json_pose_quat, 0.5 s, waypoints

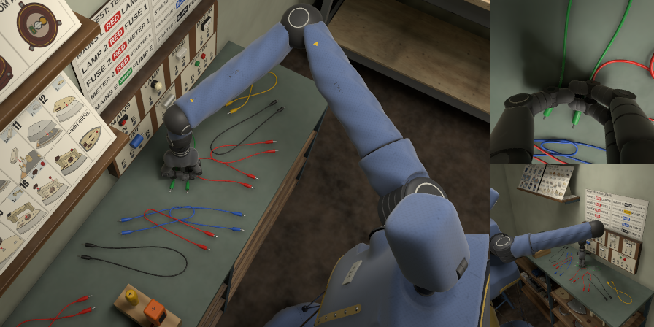R 742 -295 3, 1 1 -100, -83 -55 -1, 0, tips 0 -8 157, 15 4 159, -15 4 159. Base. Camera 353 367 1489, 12 -47 -87, -92 -37 7
{"arm": {"position": [0.742, -0.295, 0.003], "rotation": [0.004, -0.882, 0.472, -0.001], "gripper": 0.000, "thumb": [0.000, -0.008, 0.157], "index": [0.015, 0.004, 0.159], "middle": [-0.015, 0.004, 0.159]}, "base": [0.000, 0.000, 0.000]}

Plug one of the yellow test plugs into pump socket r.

{"arm": {"position": [0.673, -0.285, 0.003], "rotation": [0.005, -0.986, 0.166, -0.001], "thumb": [0.000, -0.004, 0.155], "index": [0.015, 0.000, 0.157], "middle": [-0.015, 0.000, 0.157]}}
